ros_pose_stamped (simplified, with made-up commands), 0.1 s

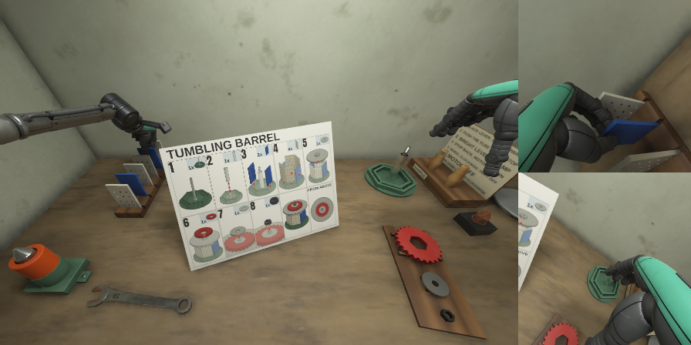R 410 -356 306, 0 0 -100, 100 0 0, 96, tips 15 -12 123, 21 106 124, 4 106 125, -13 107 122, -28 104 102. L 692 392 111, 0 34 -94, -100 1 0, 4, tips 15 -36 125, 24 -57 126, 6 -54 125, -10 -40 66, -21 -39 60. Base. Head 0 36. Camera 125 0 496, 76 0 -66, 0 -100 0
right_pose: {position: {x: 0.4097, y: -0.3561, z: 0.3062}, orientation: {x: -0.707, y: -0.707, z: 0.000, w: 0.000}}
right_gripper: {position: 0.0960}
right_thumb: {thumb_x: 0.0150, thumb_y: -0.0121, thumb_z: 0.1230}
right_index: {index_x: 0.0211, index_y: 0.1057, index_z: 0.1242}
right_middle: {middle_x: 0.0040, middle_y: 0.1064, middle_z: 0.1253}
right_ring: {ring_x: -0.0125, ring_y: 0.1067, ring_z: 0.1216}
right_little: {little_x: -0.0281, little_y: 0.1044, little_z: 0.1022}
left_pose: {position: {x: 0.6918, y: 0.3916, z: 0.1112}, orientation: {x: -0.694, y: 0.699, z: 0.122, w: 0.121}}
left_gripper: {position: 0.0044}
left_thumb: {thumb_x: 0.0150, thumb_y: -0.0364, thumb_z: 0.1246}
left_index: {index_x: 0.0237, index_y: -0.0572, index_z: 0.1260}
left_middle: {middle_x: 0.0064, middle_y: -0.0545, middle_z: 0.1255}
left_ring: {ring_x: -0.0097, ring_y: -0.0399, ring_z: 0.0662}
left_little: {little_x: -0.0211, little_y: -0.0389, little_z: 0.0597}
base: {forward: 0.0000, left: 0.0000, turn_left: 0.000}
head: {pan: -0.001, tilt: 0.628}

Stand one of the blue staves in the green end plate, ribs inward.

right_pose: {position: {x: 0.4097, y: -0.3559, z: 0.3063}, orientation: {x: -0.708, y: -0.707, z: 0.000, w: 0.000}}
right_thumb: {thumb_x: 0.0149, thumb_y: -0.0120, thumb_z: 0.1231}
right_index: {index_x: 0.0211, index_y: 0.1056, index_z: 0.1242}
right_ring: {ring_x: -0.0126, ring_y: 0.1067, ring_z: 0.1216}
left_pose: {position: {x: 0.6918, y: 0.3918, z: 0.1108}, orientation: {x: -0.694, y: 0.699, z: 0.122, w: 0.121}}
left_gripper: {position: 0.0005}
left_thumb: {thumb_x: 0.0165, thumb_y: -0.0534, thumb_z: 0.1196}
left_index: {index_x: 0.0223, index_y: -0.0482, index_z: 0.1230}
left_middle: {middle_x: 0.0054, middle_y: -0.0494, middle_z: 0.1225}
left_ring: {ring_x: -0.0097, ring_y: -0.0404, ring_z: 0.0637}
left_little: {little_x: -0.0211, little_y: -0.0389, little_z: 0.0577}
